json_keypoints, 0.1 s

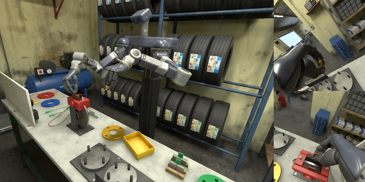R 663 31 1061, -5 37 -93, 99 13 0, 0, tips 15 39 124, 23 53 125, 6 53 126, -10 40 59, -21 40 54. L 604 291 1152, 44 7 -90, -89 -12 -44, 19, tips 15 -30 124, 23 -64 125, 6 -63 125, -10 -43 56, -22 -42 51. Base. Camera 974 855 1379, -68 -65 -34, -70 71 5
{"right": {"points": [668.9, -14.4, 1172.5, 653.2, 29.3, 1061.3, 673.1, 31.8, 1061.3], "thumb": [14.7, 39.0, 124.3], "index": [23.2, 53.3, 125.3], "middle": [5.6, 53.2, 125.5], "ring": [-9.8, 40.3, 59.5], "little": [-20.9, 39.5, 54.0]}, "left": {"points": [551.1, 283.1, 1259.8, 586.7, 288.8, 1143.7, 620.9, 293.4, 1160.9], "thumb": [15.2, -29.8, 124.3], "index": [23.5, -64.0, 125.3], "middle": [5.9, -62.8, 124.8], "ring": [-10.0, -42.9, 56.0], "little": [-21.8, -41.8, 51.1]}, "base": [0.0, 0.0, 0.000]}

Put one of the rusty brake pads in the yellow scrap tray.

{"right": {"points": [659.1, -13.5, 1209.0, 648.8, 28.3, 1096.6, 668.6, 30.6, 1097.4], "thumb": [16.7, 53.4, 119.1], "index": [21.7, 45.8, 122.4], "middle": [5.3, 45.4, 121.7], "ring": [-10.0, 40.8, 57.7], "little": [-20.8, 40.4, 52.4]}, "left": {"points": [550.6, 283.1, 1260.0, 592.9, 289.8, 1147.3, 613.9, 292.6, 1157.9], "thumb": [17.0, -43.9, 120.2], "index": [22.2, -55.3, 122.6], "middle": [6.2, -57.5, 122.6], "ring": [-10.1, -43.1, 55.8], "little": [-21.4, -41.8, 51.1]}, "base": [-0.1, -0.1, 0.000]}
